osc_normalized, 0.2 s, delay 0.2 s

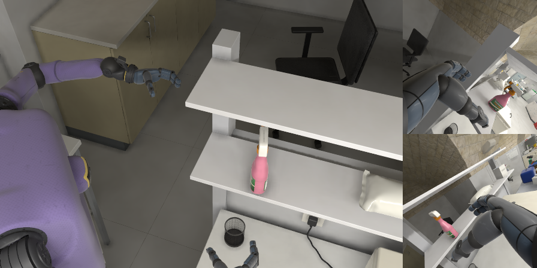R 470 -377 188, 36 90 -26, 93 -36 4, 83, tips 17 -11 104, 26 92 107, 7 92 107. L 535 240 191, 24 -95 -22, -96 -26 7, 83, tips 17 11 104, 26 -92 107, 7 -92 107. Camera 213 -823 1143, 27 63 -73, 91 -41 -2

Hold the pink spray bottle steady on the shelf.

[0.182, 0.160, -0.048, 0.039, -0.001, -0.012, -1.00, 0.000, 0.000, 0.000, 0.000, 0.000, 0.000, 0.000, 0.000, 0.000, 0.002, 0.002, 0.000, 0.000, 0.000, 0.000, -1.00, 0.000, 0.000, 0.000, 0.000, 0.000, 0.000, 0.000, 0.000, 0.000]
